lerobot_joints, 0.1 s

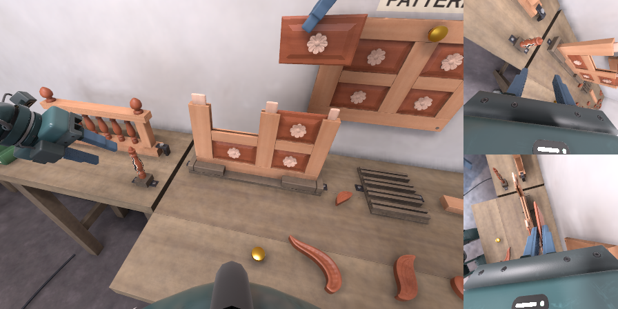R joints 114 31 -80 59 -69 91 -39, 587 -155 424, 26 44 -86, 95 -30 13, 8. L joints 25 64 -6 119 -95 83 49, 448 287 203, 43 -44 -79, 12 -84 53, 51. Torso joints 345. Base. Head 0 42. Camera 113 0 499, 74 0 -67, 0 -100 0
{"right_j1.pos": 113.9, "right_j2.pos": 30.7, "right_j3.pos": -80.4, "right_j4.pos": 59.2, "right_j5.pos": -68.7, "right_j6.pos": 91.1, "right_j7.pos": -38.6, "right_grip.pos": 8, "left_j1.pos": 25.4, "left_j2.pos": 63.7, "left_j3.pos": -5.8, "left_j4.pos": 119.2, "left_j5.pos": -94.7, "left_j6.pos": 82.5, "left_j7.pos": 49.1, "left_grip.pos": 46, "t1.pos": 344.9, "forward.pos": 0.0, "left.pos": 0.0, "turn_left.pos": 0.0, "pan.pos": 0.0, "tilt.pos": 42.0}

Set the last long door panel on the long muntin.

{"right_j1.pos": 112.2, "right_j2.pos": 23.2, "right_j3.pos": -79.9, "right_j4.pos": 55.7, "right_j5.pos": -68.1, "right_j6.pos": 89.0, "right_j7.pos": -36.0, "right_grip.pos": 0, "left_j1.pos": 25.3, "left_j2.pos": 63.7, "left_j3.pos": -5.8, "left_j4.pos": 119.2, "left_j5.pos": -94.6, "left_j6.pos": 82.5, "left_j7.pos": 49.0, "left_grip.pos": 46, "t1.pos": 344.9, "forward.pos": -0.1, "left.pos": -0.2, "turn_left.pos": 0.0, "pan.pos": 0.0, "tilt.pos": 41.9}
